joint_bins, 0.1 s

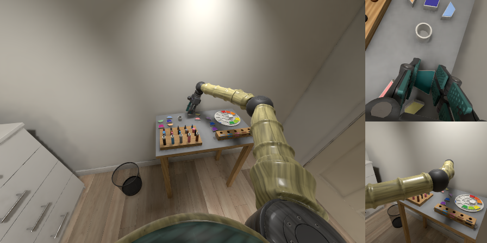R joints 90 51 80 59 -63 -75 104, 922 -490 65, 8 37 -93, 98 -19 1, 34. Torso joints 606. Camera 128 -38 667, 71 -34 -62, -43 -90 0

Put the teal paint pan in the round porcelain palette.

128 130 129 126 127 114 95 54 127
